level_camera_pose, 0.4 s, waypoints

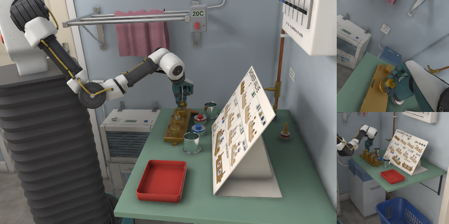R 19 499 1153, 0 100 0, 36 0 93, 20, tips 15 27 124, 24 62 125, 6 62 126, -10 40 61, -21 40 55. Base. Camera 592, -3 43 90, 100 7 0
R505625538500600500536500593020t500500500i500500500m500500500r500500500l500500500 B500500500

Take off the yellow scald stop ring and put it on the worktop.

R499614539500600500536500593005t501509498i499494498m500494498r500501497l500501497
